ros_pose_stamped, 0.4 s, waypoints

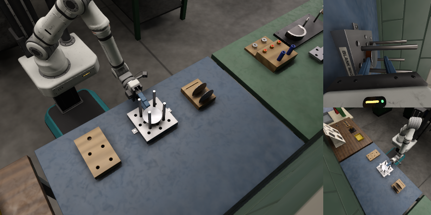R 607 192 70, 98 -9 -17, 17 -1 99, 39. Base. Camera 1067 -144 960, -39 37 -84, 65 76 2
pose: {position: {x: 0.6074, y: 0.1921, z: 0.0703}, orientation: {x: 0.565, y: 0.517, z: 0.434, w: 0.475}}
gripper: {position: 0.0392}
base: {forward: 0.0000, left: 0.0000, turn_left: 0.000}

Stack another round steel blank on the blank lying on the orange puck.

pose: {position: {x: 0.5858, y: 0.1958, z: 0.0722}, orientation: {x: 0.568, y: 0.522, z: 0.433, w: 0.466}}
gripper: {position: 0.0422}
